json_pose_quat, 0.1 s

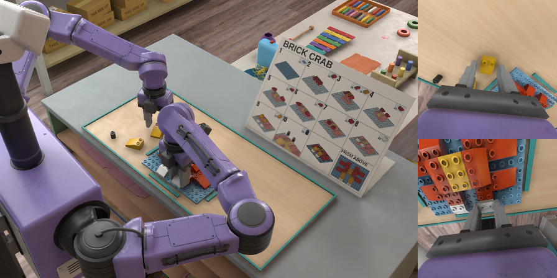R 391 -60 44, -1 0 -100, 11 -99 0, 30. L 477 160 42, -1 0 -100, 53 -85 0, 46. Base. Camera -112 -772 1004, 47 55 -68, 76 -65 0
{"right": {"position": [0.391, -0.060, 0.044], "rotation": [0.001, -0.998, -0.056, 0.003], "gripper": 0.030}, "left": {"position": [0.477, 0.160, 0.042], "rotation": [0.000, 0.962, 0.273, -0.003], "gripper": 0.046}, "base": [0.000, 0.000, 0.000]}

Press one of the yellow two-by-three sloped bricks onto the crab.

{"right": {"position": [0.391, -0.059, 0.037], "rotation": [0.001, -0.998, -0.056, 0.002], "gripper": 0.021}, "left": {"position": [0.477, 0.160, 0.029], "rotation": [0.001, 0.962, 0.272, -0.003]}}
